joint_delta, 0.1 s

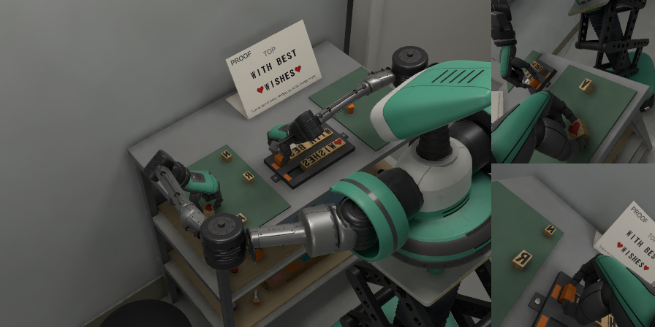R joints 96 11 -94 101 49 -87 93, 479 95 893, -1 0 -100, 100 -1 -1, 13, tips 15 27 124, 16 65 125, 7 45 63, -10 42 56, -22 41 51. L joints 102 67 -105 78 130 -88 -105, 467 354 880, 0 -1 -100, 36 93 -1, 14, tips 15 -26 125, 15 -66 126, 6 -43 74, -10 -41 66, -22 -39 59. Torso joints 218. Base. Camera -522 901 2315, 55 -38 -75, -61 -79 -5

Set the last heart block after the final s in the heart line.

R501500487498498511507487t501514496i502487496m500500500r500500501l500500500 L501500500500500500500486t500497500i500504499m500500500r500500500l501500500 B500500500
